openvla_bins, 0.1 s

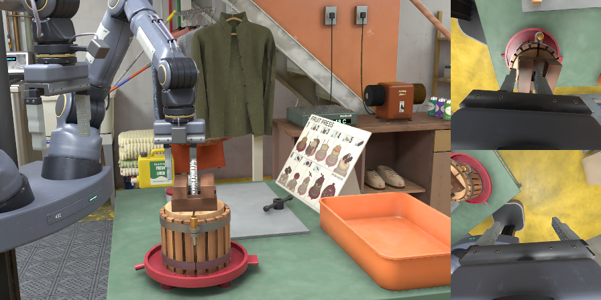R -273 -24 874, 2 98 22, -34 21 -92, 110. L -99 53 1166, 1 98 22, 100 -2 4, 40. Base. Camera 1314, -2 -98 -22

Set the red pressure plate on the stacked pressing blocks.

128 128 128 128 128 128 255 128 121 136 128 131 128 93 128 128 128
